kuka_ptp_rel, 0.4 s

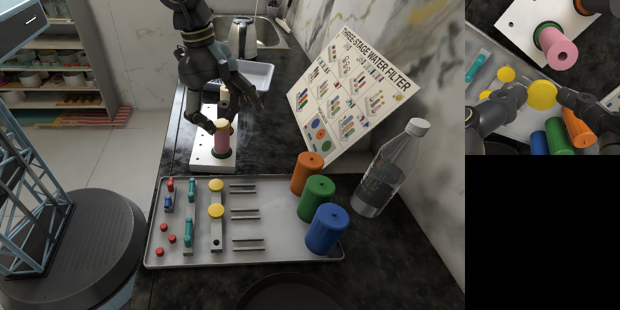R joints 16 33 2 121 1 14 -50, 649 -141 172, 20 -2 -98, 81 57 15, 31, tips 0 -29 175, 30 95 176, 0 25 178, -30 94 177. Torso joints 625. Base. Camera 618 -618 516, 9 72 -69, 99 -10 3

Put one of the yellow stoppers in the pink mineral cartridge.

PTP_REL {A1 -2.87, A2 0.97, A3 0.14, A4 1.14, A5 0.10, A6 -3.34, A7 1.98}
GRIP(15.7)
